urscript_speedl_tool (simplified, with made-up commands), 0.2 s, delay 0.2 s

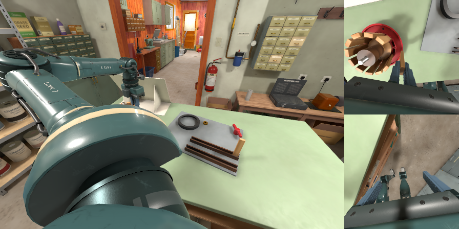R 389 310 -80, 0 100 0, 46 0 -89, 110. L -186 344 548, 0 100 -1, 80 -1 -60, 11. Base. Head 63 35. Camera 1389, 0 58 82, 100 0 0

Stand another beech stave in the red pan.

right: speedl(in_tool([0.000, 0.000, 0.000, 0.00, 0.00, 0.00]), a=5)
right: rq_move(0)
left: speedl(in_tool([-0.006, -0.026, 0.026, -0.03, -0.01, -0.05]), a=5)
left: rq_move(255)
set_base([0.000, 0.000, 0.00])
set_head([0.00, 0.00])
